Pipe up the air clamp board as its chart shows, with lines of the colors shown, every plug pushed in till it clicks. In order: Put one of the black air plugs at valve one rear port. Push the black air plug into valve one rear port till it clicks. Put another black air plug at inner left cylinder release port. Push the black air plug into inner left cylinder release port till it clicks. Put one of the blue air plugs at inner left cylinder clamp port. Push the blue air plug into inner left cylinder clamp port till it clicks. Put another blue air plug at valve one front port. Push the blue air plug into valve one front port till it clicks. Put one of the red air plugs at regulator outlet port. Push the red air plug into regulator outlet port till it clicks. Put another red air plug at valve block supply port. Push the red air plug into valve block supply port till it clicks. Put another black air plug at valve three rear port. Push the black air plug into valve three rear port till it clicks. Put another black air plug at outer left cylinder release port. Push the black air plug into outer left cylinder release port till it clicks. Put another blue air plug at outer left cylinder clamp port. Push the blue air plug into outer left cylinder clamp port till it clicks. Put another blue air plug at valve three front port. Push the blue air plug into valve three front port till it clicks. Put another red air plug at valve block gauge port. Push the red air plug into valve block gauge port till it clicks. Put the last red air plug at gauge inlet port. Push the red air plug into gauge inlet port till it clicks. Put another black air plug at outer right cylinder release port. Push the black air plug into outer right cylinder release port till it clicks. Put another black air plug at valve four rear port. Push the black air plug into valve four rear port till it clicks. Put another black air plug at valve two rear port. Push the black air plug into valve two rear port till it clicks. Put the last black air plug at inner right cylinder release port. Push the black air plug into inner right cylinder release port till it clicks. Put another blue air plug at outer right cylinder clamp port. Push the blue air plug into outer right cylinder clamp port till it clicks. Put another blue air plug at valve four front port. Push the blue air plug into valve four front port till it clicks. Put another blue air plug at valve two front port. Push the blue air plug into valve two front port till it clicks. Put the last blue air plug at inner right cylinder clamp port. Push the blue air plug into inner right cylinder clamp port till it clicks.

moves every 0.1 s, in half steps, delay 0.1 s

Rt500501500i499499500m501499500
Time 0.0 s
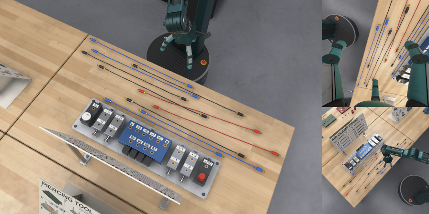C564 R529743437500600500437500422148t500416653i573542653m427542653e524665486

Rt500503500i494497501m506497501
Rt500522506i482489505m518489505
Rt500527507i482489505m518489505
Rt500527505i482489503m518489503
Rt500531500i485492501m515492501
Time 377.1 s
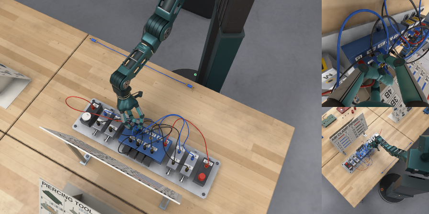C564 R480789367533566433530425441022t500530606i512507653m488507652e503716445

R500512500
R500512500
hold
hold
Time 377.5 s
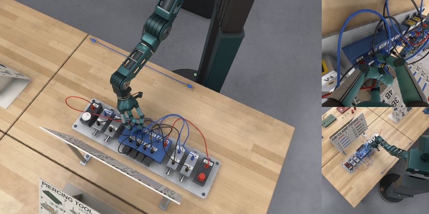C564 R480790367533566432530425441022t500530607i512507653m488507652e503715445

hold
Rt500499498i508505500m492505500
Rt500499499i507504499m493504499
Ri507504499m493504499
Rt500500501i504502500m495503500
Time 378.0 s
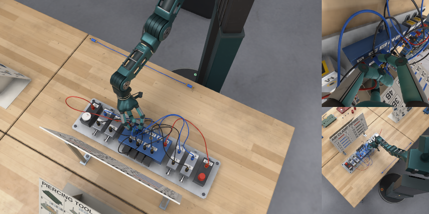C564 R480791367533566433530425441029t500529605i517510652m483510651e503715445

Rt500500501i500500501m500500501
Ri498499501
hold
hold
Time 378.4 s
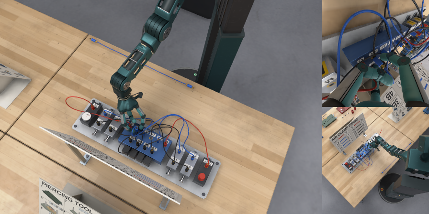C564 R480791367533566433530425441031t500529606i518510652m482511652e503715444

Rm501499500
hold
hold
R501490498506500502500
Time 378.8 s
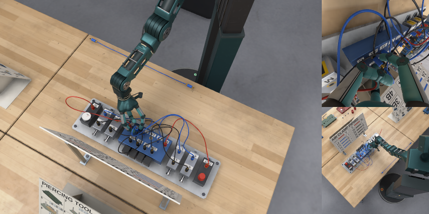C564 R480791367533566433530425441030t500529606i517510652m483510652e503715444

R501482496511500505500
R504476495511500505500
R503480497511500505500
R502486499
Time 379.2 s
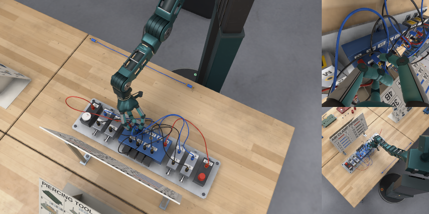C564 R480787366531572437532430436030t500529606i517510652m483510652e504715443

hold
hold
hold
Ri492495500m508496500
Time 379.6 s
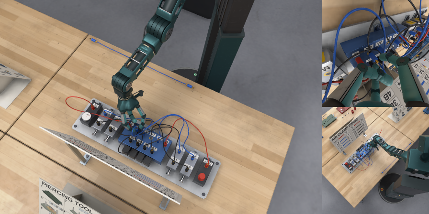C564 R480786366530573439533432435029t500529606i517510652m483510652e504715443

Ri490494498m510494499
Ri489493496m511494497
Ri491495496m509495496
Ri487493494m513493494
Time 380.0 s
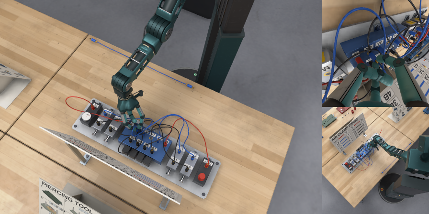C564 R480786366530573439533432435018t500529606i510506652m490506652e504715443

hold
Rt500500499
R500502500t500500497i488493493
Rt500500498
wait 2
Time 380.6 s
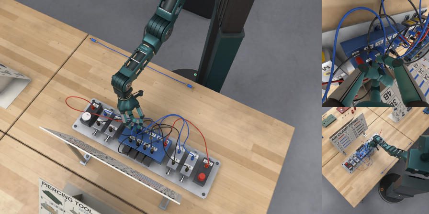C564 R480786366530573439533432435017t500529604i509505652m491505652e504715443

R499506502
R499512502
R499516502
R501522502
R501524502
